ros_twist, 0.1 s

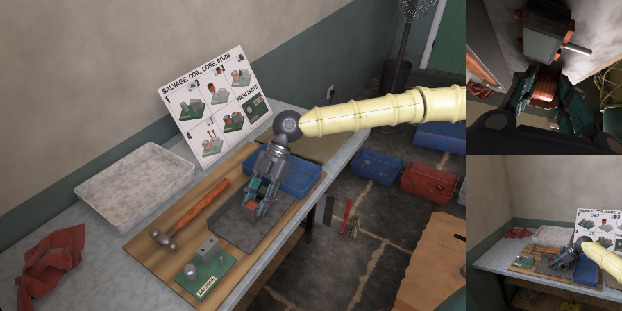R 650 52 59, -33 62 -71, -88 -48 0, 37. Camera 100 297 718, 74 -26 -62, -39 -92 -8

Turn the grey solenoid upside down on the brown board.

twist: {linear: {x: 0.000, y: 0.002, z: 0.000}, angular: {x: 0.00, y: 0.00, z: 0.00}}
gripper: {position: 0.028}
